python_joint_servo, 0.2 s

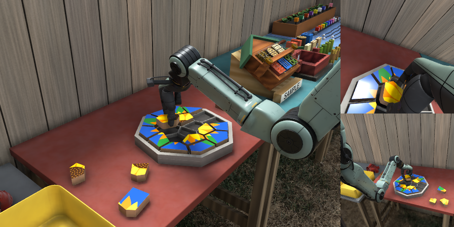R joints 3 19 94 -21 -83 33, 687 -83 89, -1 1 -100, 78 -63 -1, 30, tips 19 22 149, 19 88 150, 8 54 76, -13 51 67. Torso joints 727. Base. Camera 96 667 606, 54 -70 -47, -79 -61 0
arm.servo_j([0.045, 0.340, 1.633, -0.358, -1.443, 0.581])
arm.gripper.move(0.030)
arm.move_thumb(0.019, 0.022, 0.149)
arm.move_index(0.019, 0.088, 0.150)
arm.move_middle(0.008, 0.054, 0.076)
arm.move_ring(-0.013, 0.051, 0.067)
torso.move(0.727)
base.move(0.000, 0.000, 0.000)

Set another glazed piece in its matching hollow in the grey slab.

arm.servo_j([0.045, 0.341, 1.627, -0.364, -1.431, 0.584])
arm.gripper.move(0.014)
arm.move_thumb(0.020, 0.041, 0.145)
arm.move_index(0.022, 0.070, 0.146)
arm.move_middle(0.008, 0.053, 0.076)
arm.move_ring(-0.013, 0.051, 0.068)
